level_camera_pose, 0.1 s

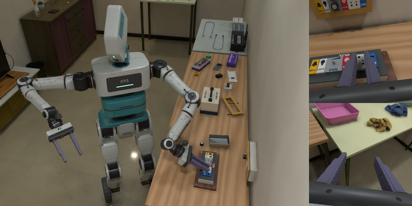R -429 1103 1076, 50 54 -67, -80 0 -60, 70. L 265 1266 1136, 84 51 -20, -22 -2 -97, 18. Base. Camera 1339, -1 59 81, 100 2 0
R393776519550554433420500440070 L566817534584551480478498403018 B500500500

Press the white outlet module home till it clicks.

L566817534583552480478499403018
